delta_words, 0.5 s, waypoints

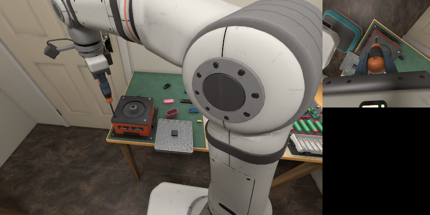R -189 313 375, 0 100 0, -54 0 84, 31. Base. Head 8 48. Camera 580, 0 74 67, 100 0 0

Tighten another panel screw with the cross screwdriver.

R up 7 away 1 ccw 18 close 9 B500500500
